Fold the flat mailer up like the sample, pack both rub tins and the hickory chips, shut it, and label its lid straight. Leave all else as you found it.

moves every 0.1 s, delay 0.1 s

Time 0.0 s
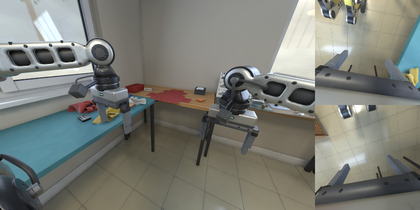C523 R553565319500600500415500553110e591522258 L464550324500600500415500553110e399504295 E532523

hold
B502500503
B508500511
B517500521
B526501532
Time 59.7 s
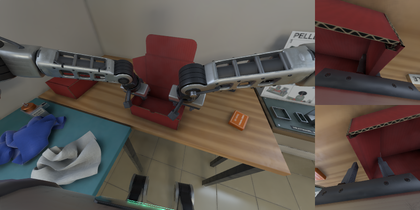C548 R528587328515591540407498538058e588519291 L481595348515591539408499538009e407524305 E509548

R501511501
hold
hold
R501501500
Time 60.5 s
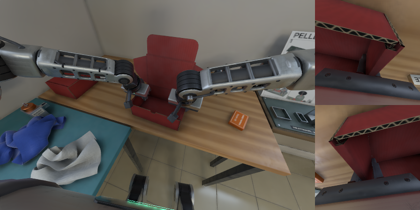C548 R529592328515591540407499538022e587521292 L481595348516591538408500539009e407524306 E509548

R501502501499500498500
R498502501
hold
R497504501500499500497
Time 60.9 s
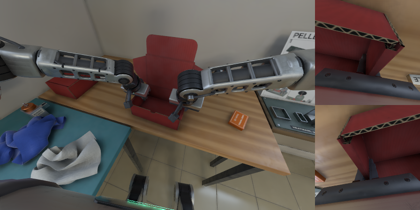C548 R530592328516591539408500539010e588521291 L481595348516591538408500538009e407524306 E509548

R497507502
R497511502
R497516502500500500500
R497520501
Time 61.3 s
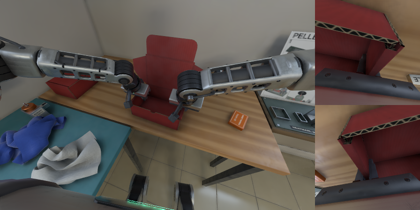C548 R530592329517590539408500539009e588521292 L481595348516591538408500538009e407525306 E509548

R497523501
R497525501
R497523501
R497521501
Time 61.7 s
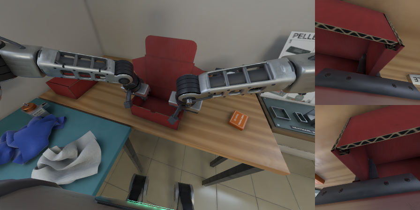C548 R530595329517590539408501539010e587523292 L481595348516591538408500538009e407525306 E509548

hold
hold
hold
hold
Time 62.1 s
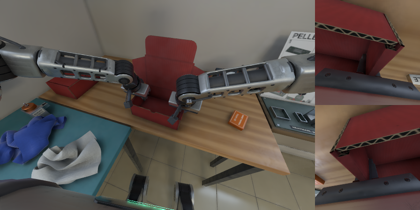C548 R530595329517590539408500539009e587523292 L481595348516591538408500538009e407525306 E509548

hold
R497522502
R497524502
R500502502 L500502502500500500500
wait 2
L499502500500500500500
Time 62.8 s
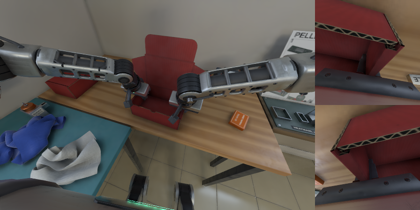C548 R530595328517591538408501539009e588523291 L481595348516591538408500538009e407524305 E509548

hold
R500501501501501499540 L500502500500500500540
R499500501502501499540 L499501501501500500540
R497498501502500500540 L499498501501500500540
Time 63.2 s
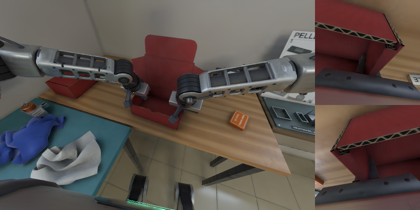C548 R530595328517591538408501539024e587523292 L481595348516591538408500538024e407524305 E509548

R497482498502500500519 L498482499501500500519
R497462496 L498462497
R497450495 L498451495
R500451494 L499452495e494477492
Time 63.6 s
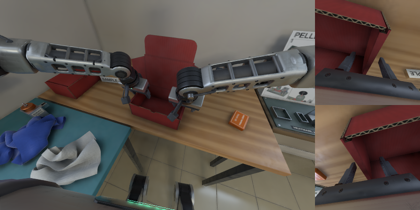C548 R529586327517590540408500539068e588518291 L480586347516591539408500538068e405521304 E509548

R516465493498503501500 L499470496
R534481492496506502500 L500490498
R543489492495507503500
R545490492495507503500
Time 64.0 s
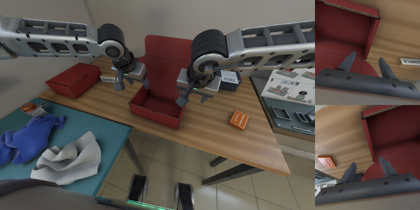C548 R536570324517591537410499543068e595511285 L480572346516591539408500538068e403514301 E509548

R546491491495507503500
R546494491495508503500
R545501492495508503500
R545508492495508503500e524507469
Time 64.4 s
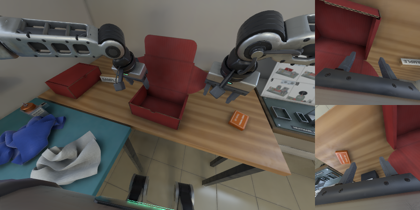C548 R556566320516595528415498553068e611512271 L480573346516591539408500538068e403514301 E509548

R545512491495508503500
R544514491495507503500
R543516492495507502500
R540514493496507502500
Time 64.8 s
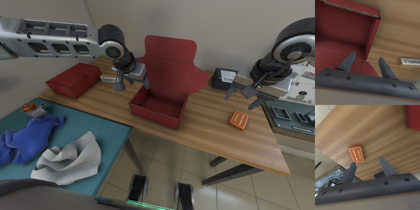C548 R576571316513597519422499563068e621517257 L480573346516591539408500538068e403515301 E509548

R526508495497504501500
R509503498
R500500500500501500500
R499500500
